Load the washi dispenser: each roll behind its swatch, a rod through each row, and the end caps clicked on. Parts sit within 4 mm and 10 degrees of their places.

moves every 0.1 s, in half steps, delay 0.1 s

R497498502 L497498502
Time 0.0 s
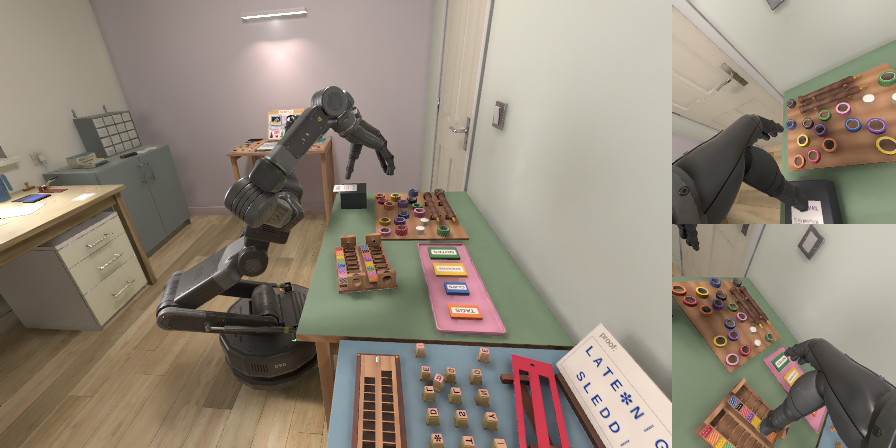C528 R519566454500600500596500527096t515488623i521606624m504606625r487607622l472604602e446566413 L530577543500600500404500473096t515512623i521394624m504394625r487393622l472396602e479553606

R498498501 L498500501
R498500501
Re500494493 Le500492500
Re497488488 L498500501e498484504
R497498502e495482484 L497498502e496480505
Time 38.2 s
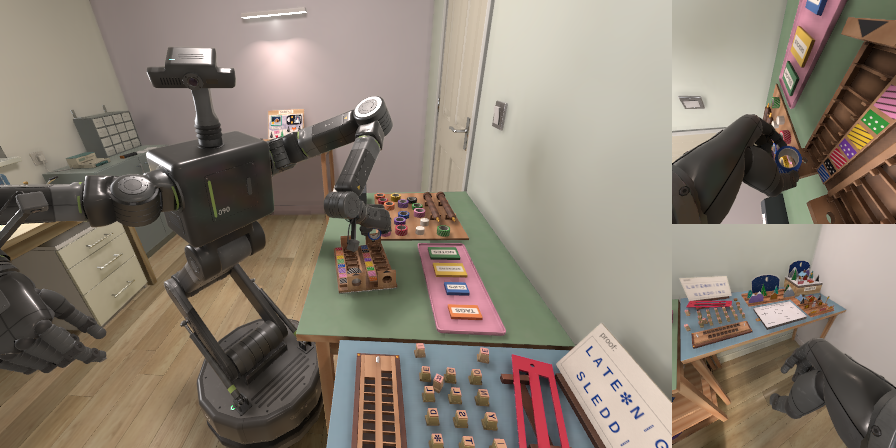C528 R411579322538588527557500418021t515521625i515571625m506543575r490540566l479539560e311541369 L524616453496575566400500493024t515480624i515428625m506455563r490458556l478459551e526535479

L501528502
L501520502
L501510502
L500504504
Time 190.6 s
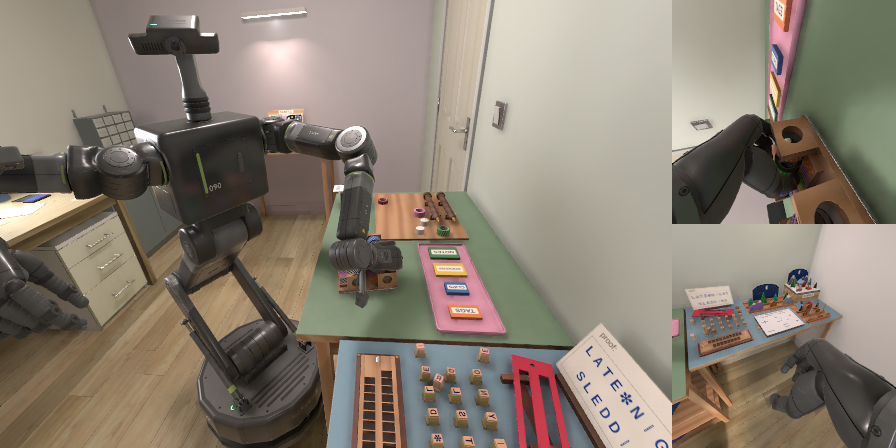C528 R411564322538588527557500418021t515521625i515572625m506543575r490540566l479539560e310525368 L526625424495565576400500493031t515485624i515422626m507456564r490459557l478459552e512548450

Lm500500506l501503504
Lm500500505r500500503l501502504
Lr500500502l501501504
L499496503m500500503r500500502
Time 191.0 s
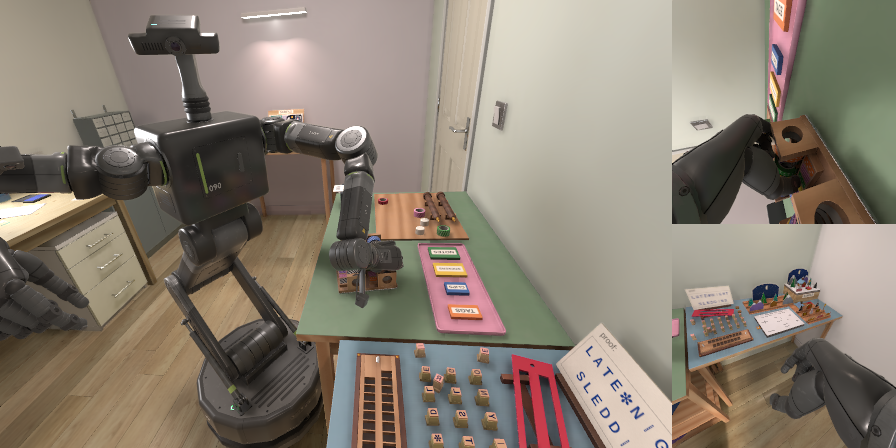C528 R411564322538588527557500418021t515521625i515572625m506543575r490540566l479539560e310525368 L526625424495565576400500493034t515487624i515420625m507456571r490460562l479461556e512548450

L499482503r500500502
L503464505497498499500r500500502l500500501e506470506
L509440518493498497500e519446526
L518426536485496495500e533432552
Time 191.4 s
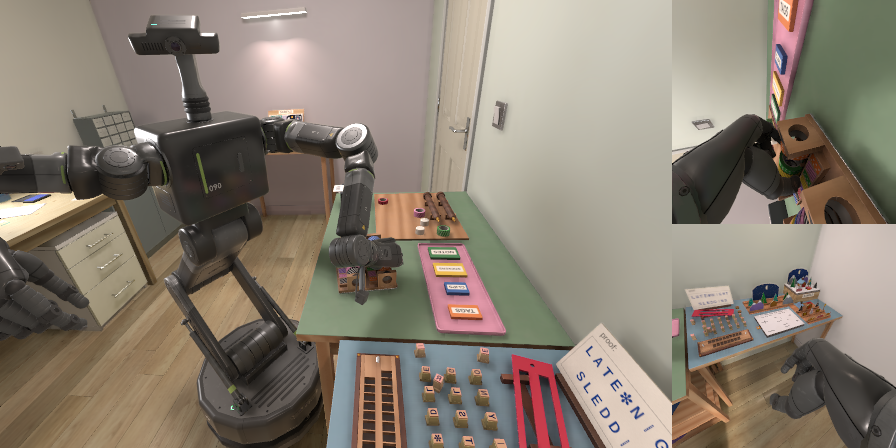C528 R411564322538588527557500418021t515521625i515572625m506543575r490540566l479539560e310525368 L527622424494565576400500493034t515487624i515420625m507456574r490460565l479461559e512546451

L530438559476494492500
L539462577468490490500
L541484588465490489500
L540494586464490487500
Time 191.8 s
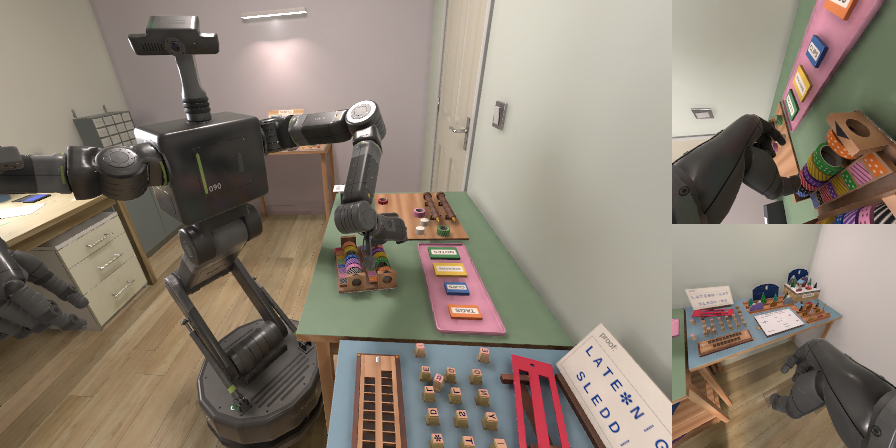C528 R411564322538588527557500418021t515521625i515572625m506543575r490540566l479539560e310525368 L533611436496578562401505487034t515487624i515420625m507456574r490460565l479461560e523532473

L538500583464490487500e526478621
L538498580464490487500
L538498580464490487500
L537502581464488487500
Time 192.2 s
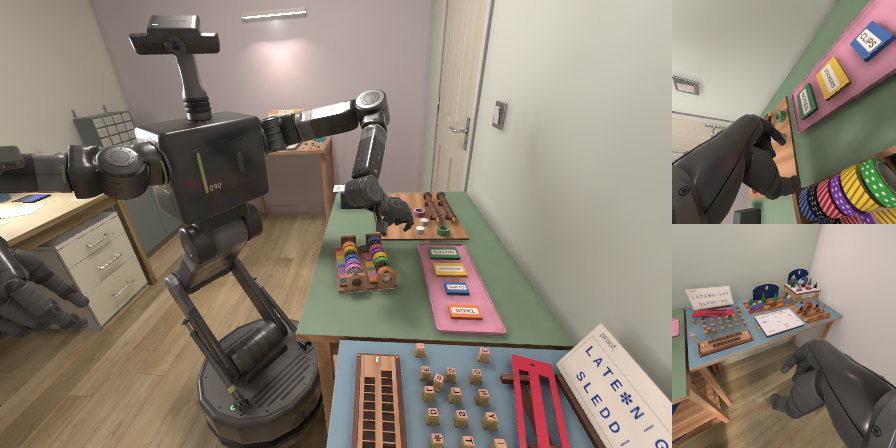C528 R411563322539588527557500418021t515521625i515572625m506543575r490540566l479539560e310525368 L540611450499591542402509480034t515487624i515420625m507456574r490460565l479461560e527529492

L537502581464488487500e491524640
L537502578464490487500e480542648
L537500578464490487500e464550650
L536500579464490487500e450548642
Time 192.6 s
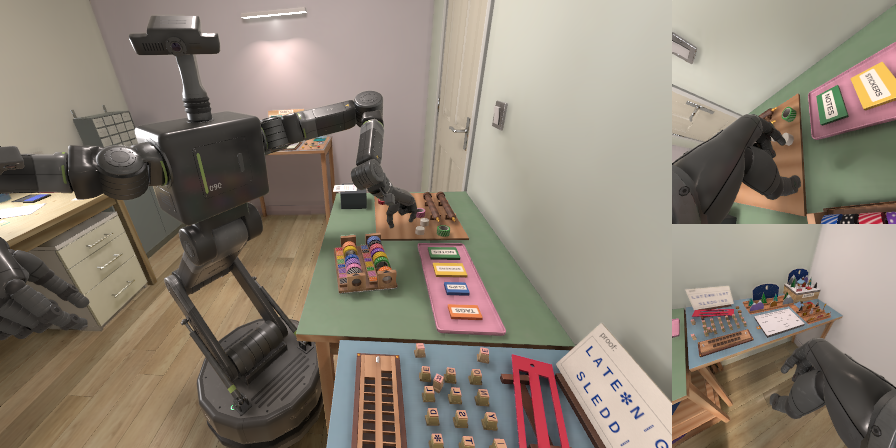C528 R411564322539588527557500418021t515521625i515572625m506543575r490540566l479539560e310525368 L548612465505598518405511470034t515487624i515420625m507456574r490460565l479461560e525534520

L536500579464490487500e437542632
L536504579464490487500
L537502578465490486500
L538504580464490487500
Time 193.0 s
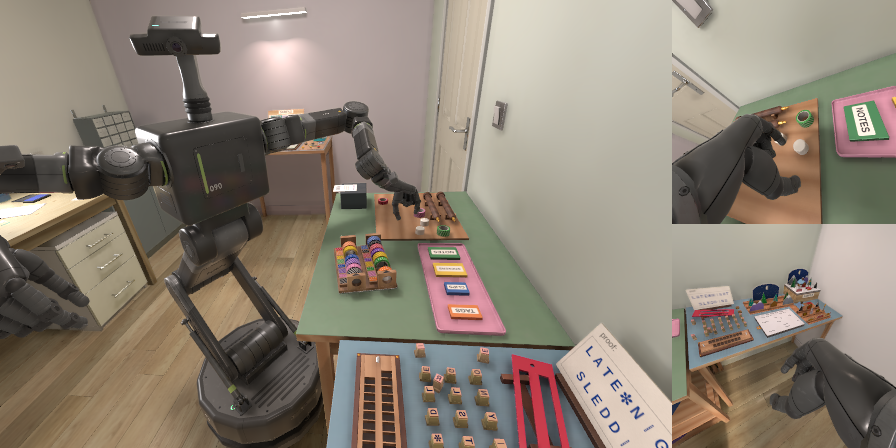C528 R411563322539588527557500418021t515521625i515572625m506543575r490540566l479539560e310525368 L556612482515598490409510460034t515487624i515420625m507456574r490460565l479461560e510544553

L538504580463490486500
L540504579463490486500
L538504580464490487500
L538506580464490487500
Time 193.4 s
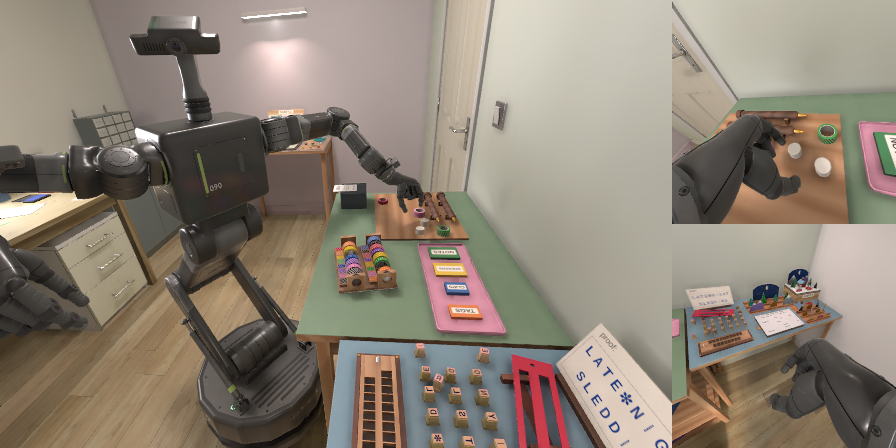C528 R411563322539588527557500418021t515521625i515572625m506543575r490540566l479539560e310525368 L564613497525591467413506452034t515487624i515420625m507456574r490460565l479461560e492549569

L540518581464490487500
L537532574468490490500e448520523
L527548554476492492500e475520509
L516556530487496494500e502506499
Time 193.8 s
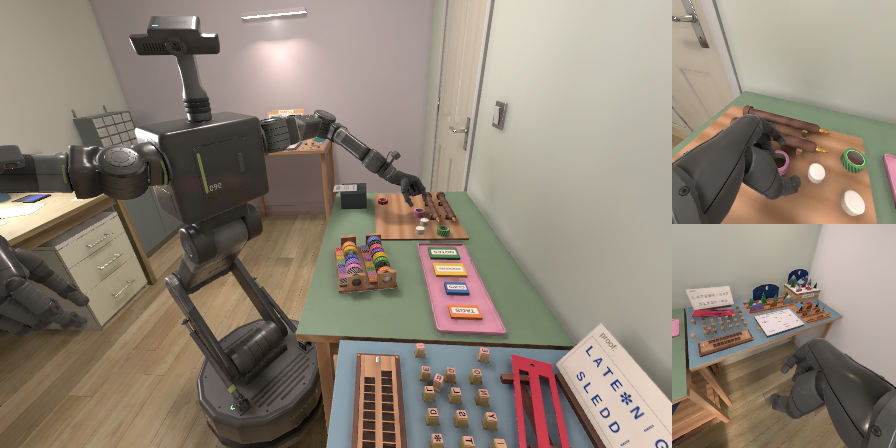C528 R411563322539588527557500418021t515521625i515572625m506543575r490540566l479539560e310525368 L571616511534580450416501446034t515487624i515420625m507456574r490460565l479461560e482551574

L509552511
L504544502
L501522497
L499508498500500500500
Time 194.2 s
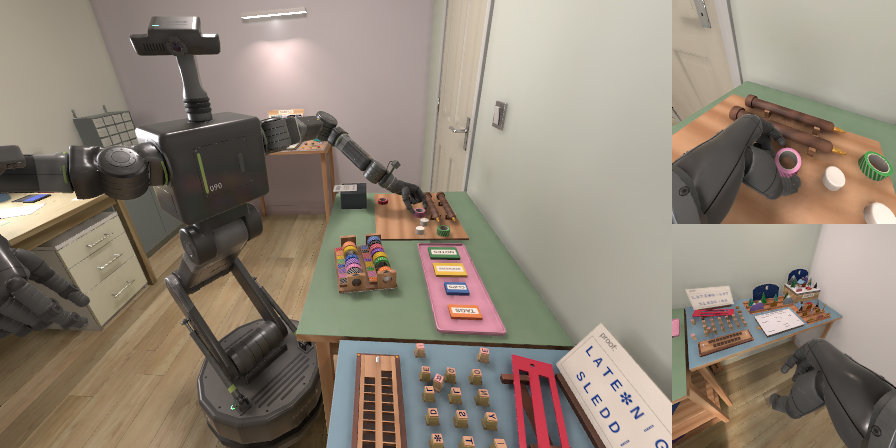C528 R411563322538588527557500418021t515521625i515572625m506543575r490540566l479539560e311525368 L573626515537576446417500444034t515487624i515420625m507456574r490460565l479461560e484552573

hold
hold
hold
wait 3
L502500496
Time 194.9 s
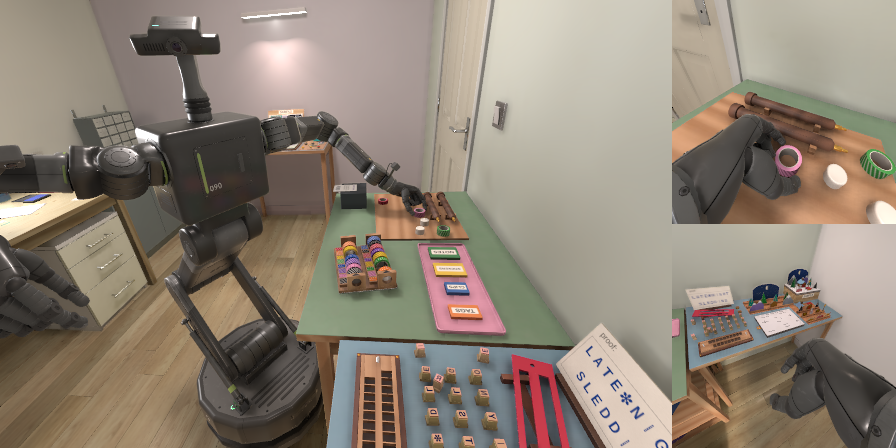C528 R411563322538588527557500418021t515521625i515572625m506543575r490540566l479539560e310525368 L573627515537576446417500444034t515487624i515420625m507456574r490460565l479461560e485553572

L501500494
hold
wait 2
Lt500495500i500505500
L502500499
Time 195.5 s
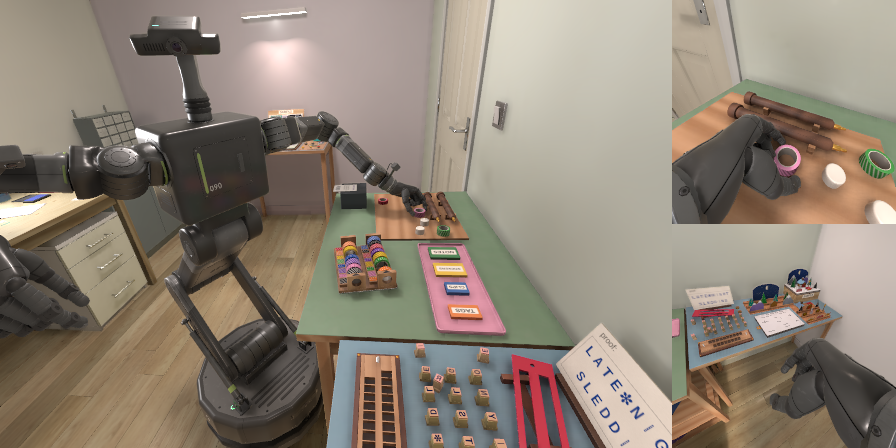C528 R411563322538588527557500418021t515521625i515572625m506543575r490540566l479539560e310525368 L573627514537576446417500444034t515487624i515420625m507456574r490460565l479461560e485553572

Lt500495500i500505500
Lt500496500i500505500
Lt500496500i500505500
Lt500501500i500501500
Lt500495499i500506499m500500499l500500499
Lt501489498i501511498m500500497r500500498l500500498
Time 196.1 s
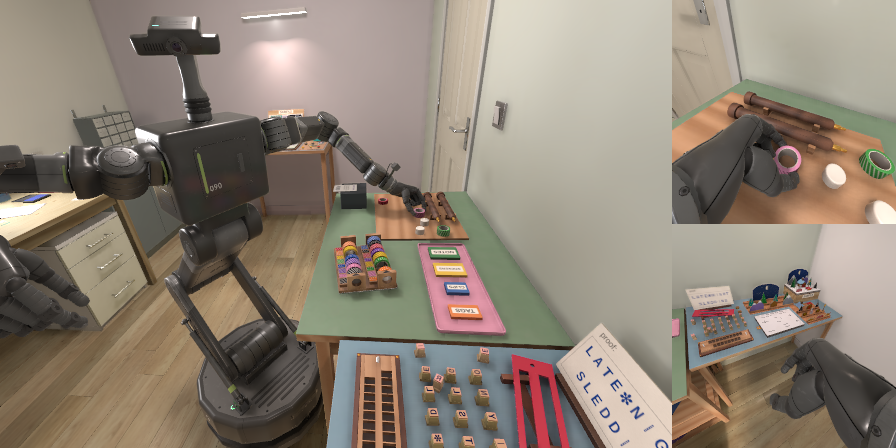C528 R411563322538588527557500418021t515521625i515572625m506543575r490540566l479539560e310525368 L573627515537576446417500444026t515483625i515426626m507456574r490460565l479461560e485553572

Lt501483497i502516496r500500497l501500497
Lm500500497
Lt501483497i502516496m500500497r500500497l501499497
Lm500500497r500500497
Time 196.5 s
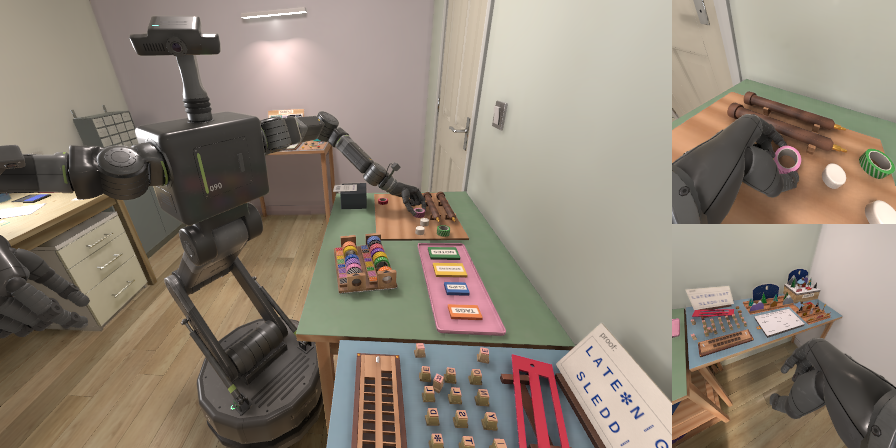C528 R411563322538588527557500418021t515521625i515572625m506543575r490540566l479539560e310525368 L573627515537576446417500444024t515481624i515428625m507456571r491460563l479461557e485553572

L502490499m500500497l500500498
L501474497m500500497r499500497l500500498
L495450489503500501500
L488428470511502503500m500500497r500499497l500499498
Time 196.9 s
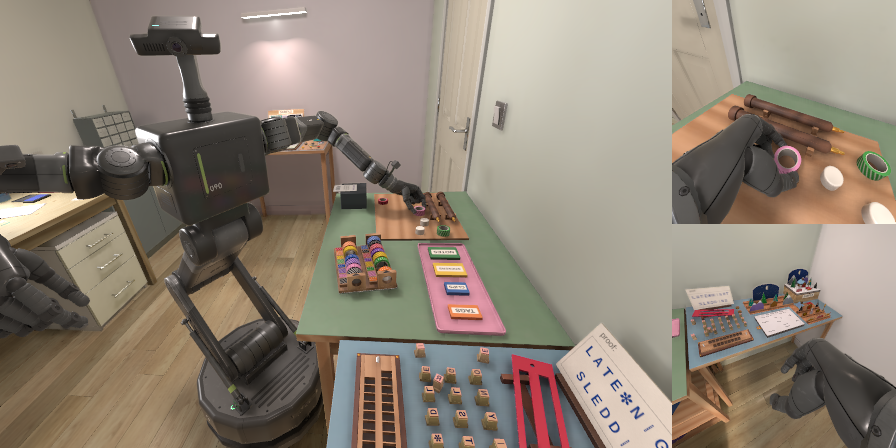C528 R411563322538588527557500418021t515521625i515572625m506543575r490540566l479539560e310525368 L573622514537576446417500444024t515481624i515428625m507456567r490460559l479460553e483552573

L475430442521506508500
L464452416531510511500m500500497l500499498
L460474402535512514500m500499498r499499499
L459486398536512513500
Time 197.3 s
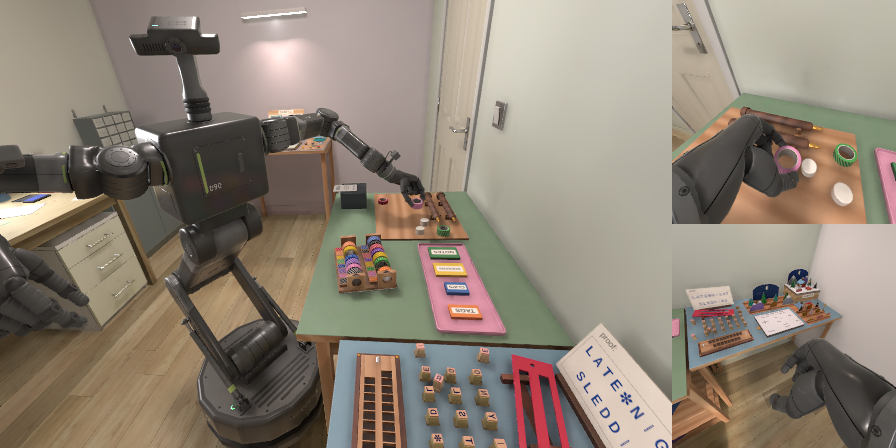C528 R411563322539588527557500418021t515521625i515572625m506543575r490540566l479539560e310525368 L567612502530585457414504448024t515481624i515428625m507456564r490459557l478459552e487548572

L459490401537512514500
L459490405537512514500r500498499l500499500
L460490407537512514500e594478405
L461490404539512513500
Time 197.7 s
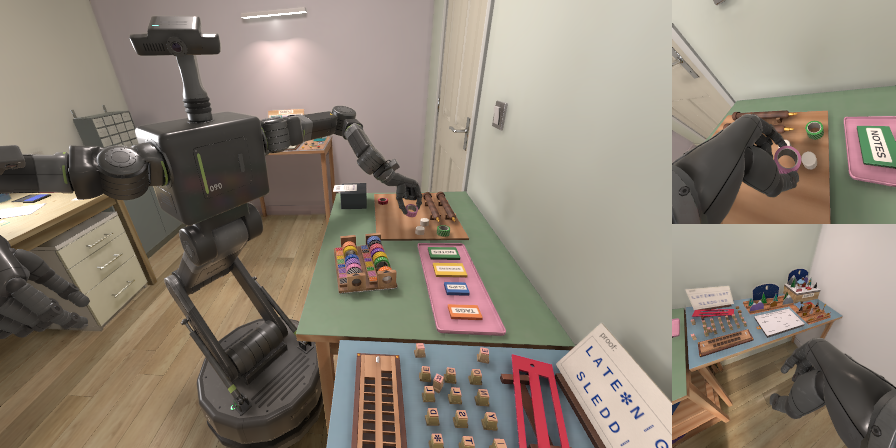C528 R411563322538588527557500418021t515521625i515572625m506543575r490540566l479539560e310525368 L558611484519596479410508457024t515481624i515428625m507455563r490457556l478458551e504546559

L464490405538512512500
L460494407537512514500
L459492405537512514500
L459490405539512513500e548478354
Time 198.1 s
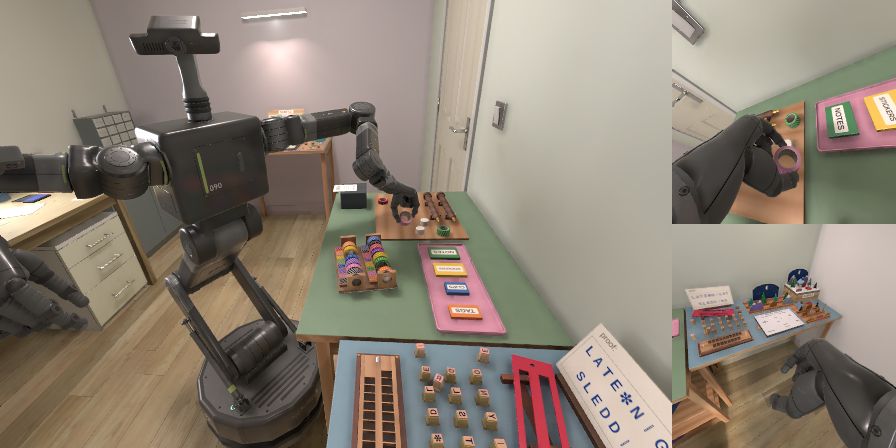C528 R411563322538588527557500418021t515521625i515572625m506543575r490540566l479539560e310525368 L549609463508599507405510469024t515481624i515428625m507455563r490457556l478458551e524540527

L460492407539512513500e533480349
L460492407536512513500e518486352
L458494403537514514500e503480347
L456494405537512514500e485462341
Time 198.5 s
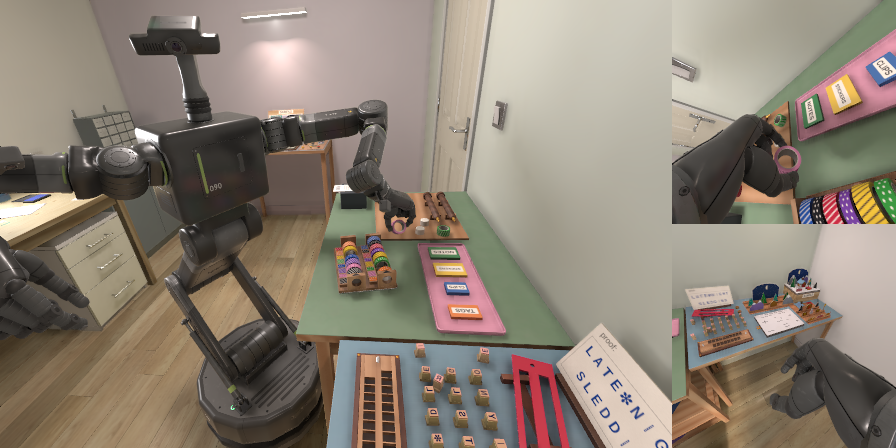C528 R411564322538588527557500418021t515521625i515572625m506543575r490540566l479539560e310525368 L540607445501594533402508480024t515481624i515428625m507455563r490457556l478458551e528537497

L458492403536512513500e469462342
L458494403536512513500e456472351
L459502408534512512500e446490362
L462516417531510511500e444518377
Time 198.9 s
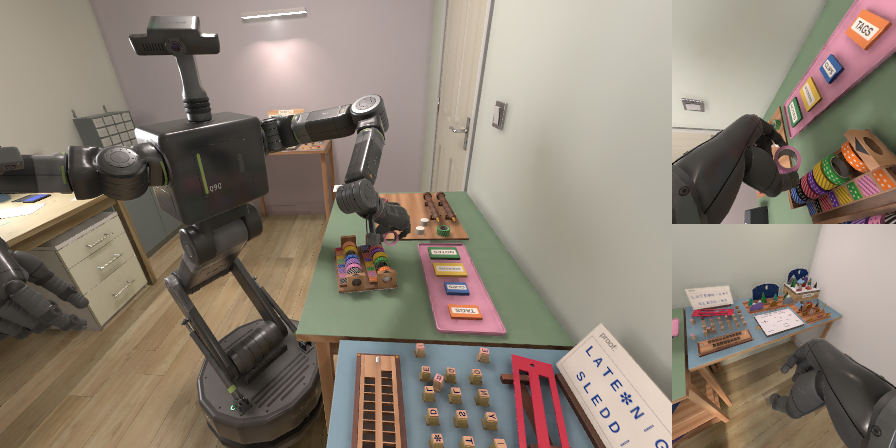C528 R411564322538588527557500418021t515521625i515572625m506543575r490540566l479539560e310525368 L532606428496584554401504488024t515481624i515428625m507455563r490457556l478458551e523531473

L471530438521508508500e455536410
L484538470510504505500e475534452
L496530493
hold
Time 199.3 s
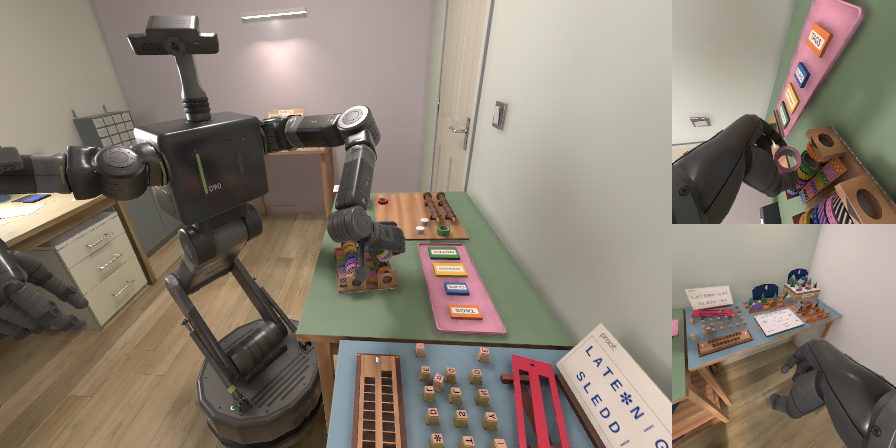C528 R411564322538588527557500418021t515521625i515572625m506543575r490540566l479539560e310525368 L527612418495576565400500493024t515481624i515428625m507455563r490457556l478458551e514536454

L502504503
L501498502
hold
hold
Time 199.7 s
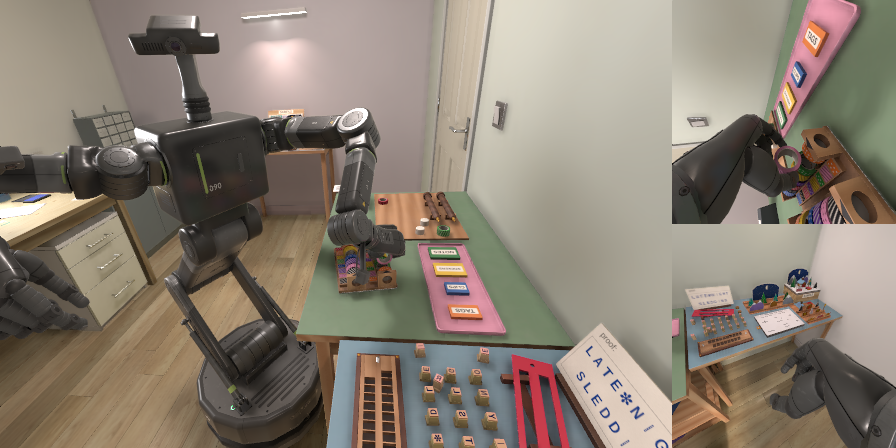C528 R411564322538588527557500418021t515521625i515572625m506543575r490540566l479539560e310525368 L527613418495576565400500493024t515481624i515428625m507455563r490457556l478458551e514537453

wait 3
L500498504
hold
L500498504
hold
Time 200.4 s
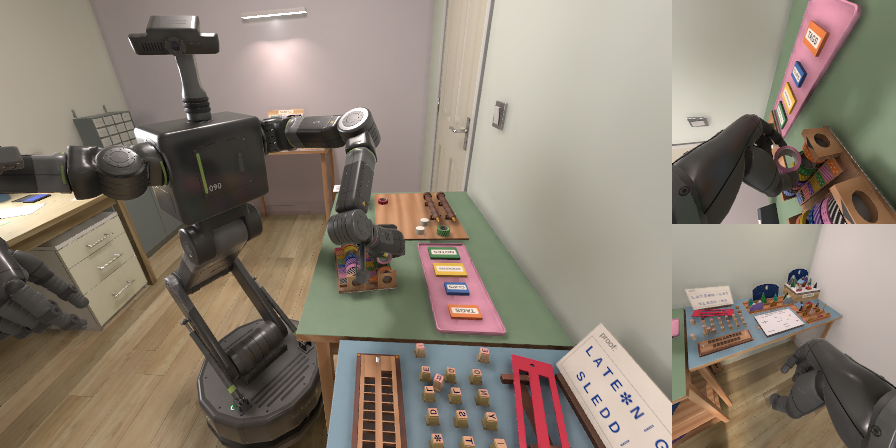C528 R411564322538588527557500418021t515521625i515572625m506543575r490540566l479539560e310525368 L527613418495576565400500493024t515481624i515428625m507455563r490457556l478458551e514537454

hold
hold
L501508502
L501520502502500499500
L501528502
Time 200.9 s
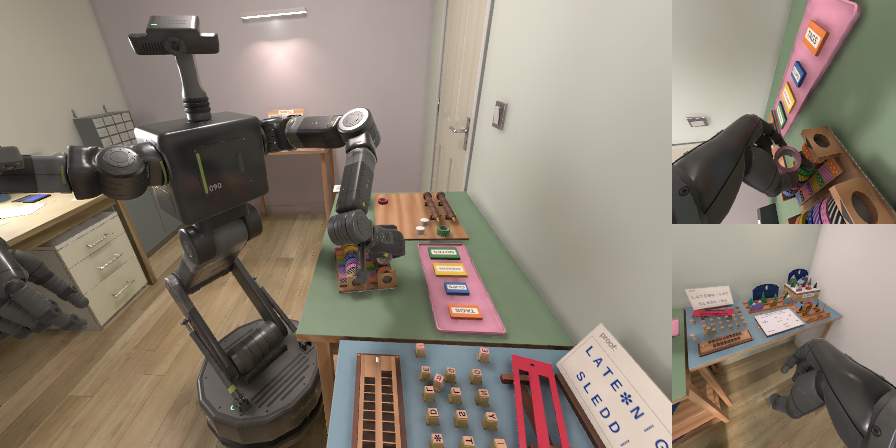C528 R411564322538588527557500418021t515521625i515572625m506543575r490540566l479539560e310525368 L527615418495576565400500493024t515481624i515428625m507455563r490457556l478458551e514539453

L500530500
L500530500
L500526500
L501518502
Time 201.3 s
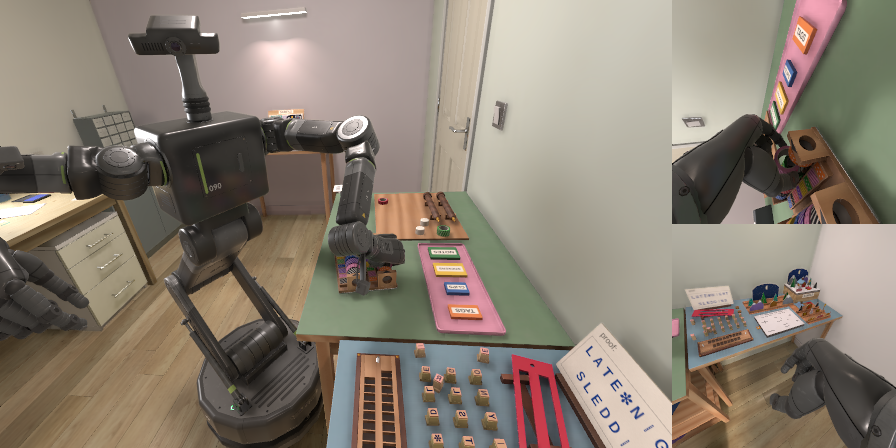C528 R411564322538588527557500418021t515521625i515572625m506543575r490540566l479539560e310525368 L527620418495575565400500493024t515481624i515428625m507455563r490457556l478458551e513542452

L499510503
L499504506
L500502507
L500502504507500500500
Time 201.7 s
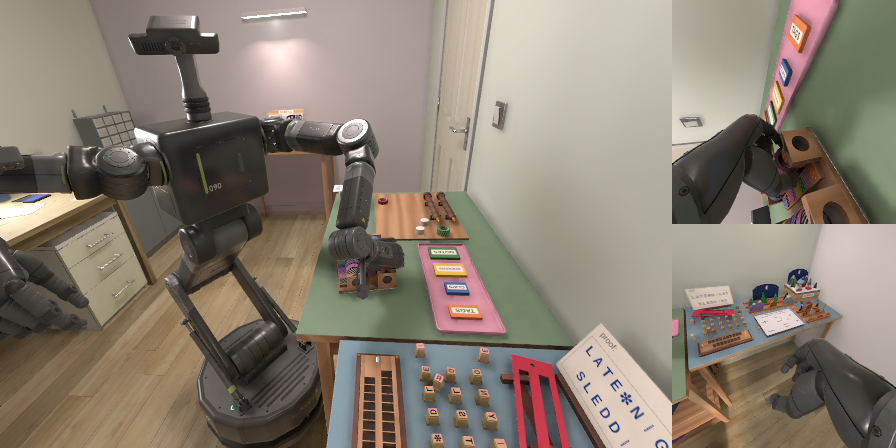C528 R411564322538588527557500418021t515521625i515572625m506543575r490540566l479539560e310525368 L527623418495575565400500493024t515481624i515428625m507455563r490457556l478458551e513544452

L502504499515500502500
L500506496523500502500
L501508494524500501500
L501506497517500501500
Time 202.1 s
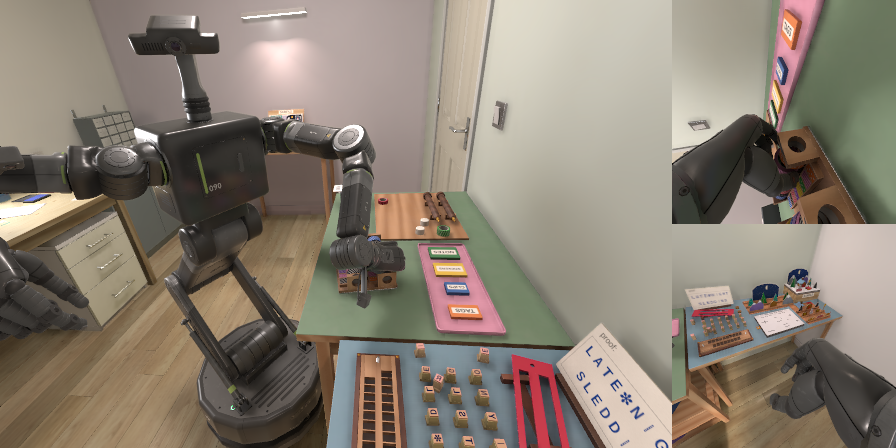C528 R411564322538588527557500418021t515521625i515572625m506543575r490540566l479539560e310525368 L527624418494566575400500493024t515481624i515428625m507455563r490457556l478458551e508549446

L500504500504500500500
L499506503497500499500
L499506503496500500500
L501504502
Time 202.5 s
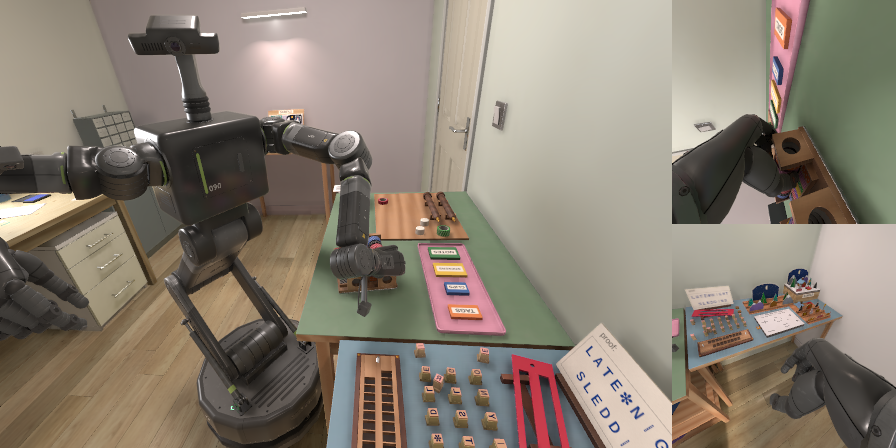C528 R411564322538588527557500418021t515521625i515572625m506543575r490540566l479539560e310525368 L527625418494564576400500492024t515481624i515428625m507455563r490457556l478458551e507550445

L501500502
Lt502483497
hold
hold
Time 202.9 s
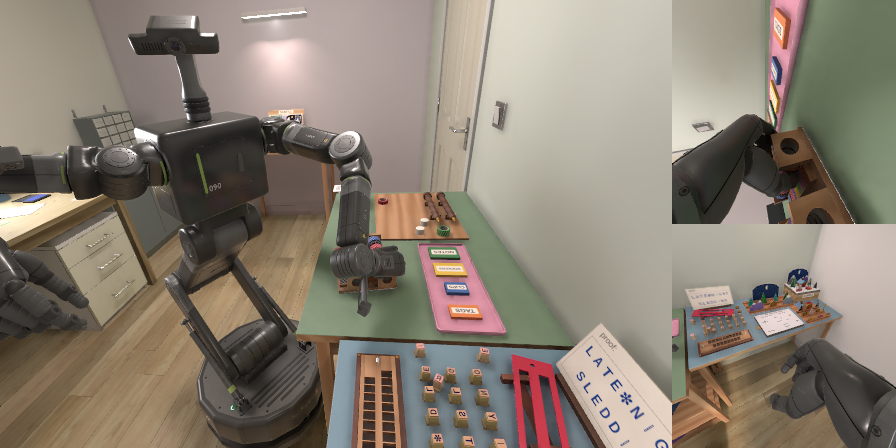C528 R411564322538588527557500418021t515521625i515572625m506543575r490540566l479539560e310525368 L527625418494565576400500492024t515481624i515428625m507455563r490457556l478458551e508550446

Lt501491499i501508499
Lt499500500i500500501
Lt500501500i500499500
Lt500502500i500499500
Lt500502500i500499499
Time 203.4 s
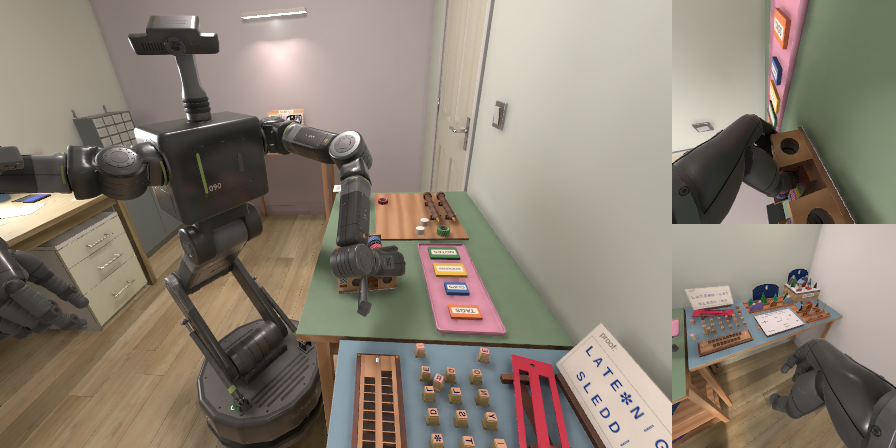C528 R411564322538588527557500418021t515521625i515572625m506543575r490540566l479539560e310525368 L527625418494565576400500492026t514482624i515427626m507455563r490457556l478458551e508550446

Lt500503500i500498500
Lt500505500i500494500m500501504r500502504l501502502
Lt500503500i500494500m500501506r500501503l500501503
Lm500500506r500502507l501502505
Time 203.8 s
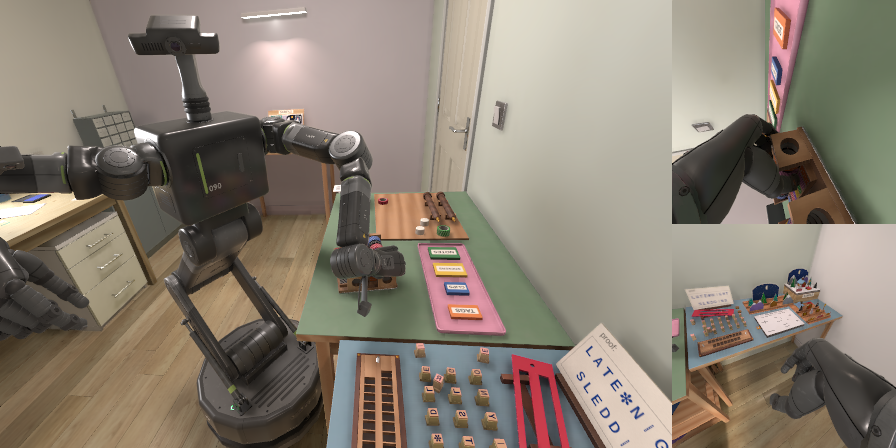C528 R411564322538588527557500418021t515521625i515572625m506543575r490540566l479539560e310525368 L527625418494565576400500492032t514487624i515422625m507456565r490458558l478459552e508550446

Lt501500500m500500506r500500504l500500504
Lm500500505r500500504l500500502
Lr500500502l500500502
L501490502m499500502r500500502
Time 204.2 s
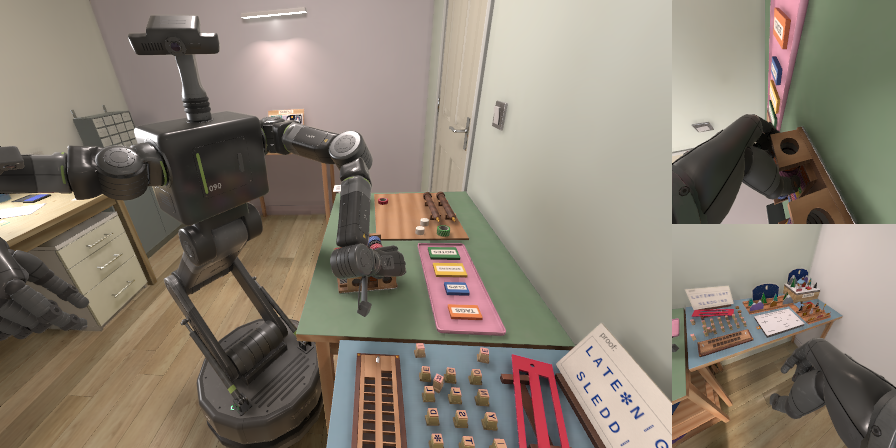C528 R411564322538588527557500418021t515521625i515572625m506543575r490540566l479539560e310525368 L527625418494565576400500492034t515487624i515420625m507456572r490459563l478460557e508550446

L501474502m499500502
L508450509494500499500r500500502l501500501e516454518
L519428523486502500500r500501501e536428546
L536428541475504502500r500501501l500500501e553420577
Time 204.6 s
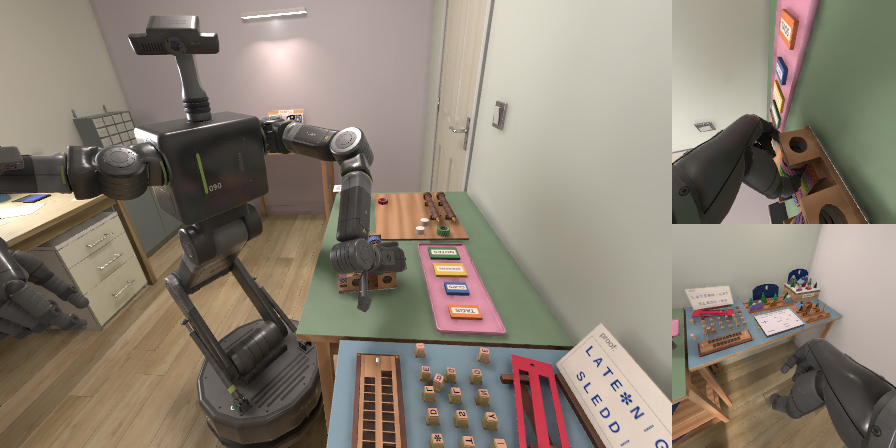C528 R411564322538588527557500418021t515521625i515572625m506543575r490540566l479539560e310525368 L527621418494566575400500493034t515487624i515420625m506456574r490459565l478460558e509546447

L547450556466504502500l500501501e561434604
L553476561462504503500e556454616
L554490560459504502500e548466626
L554496560459506502500e540478631
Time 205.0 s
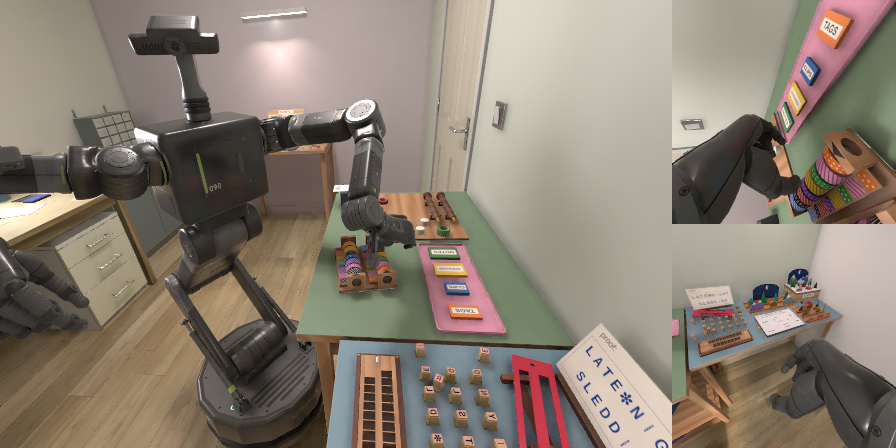C528 R411564322538588527557500418021t515521625i515572625m506543575r490540566l479539560e310525368 L537611428496582557400497496034t515487624i515420625m506456575r490460566l478461559e523531473

L552498560459506502500e529486628
L551500558460506504500
L551500558460504504500
L551500558459504502500
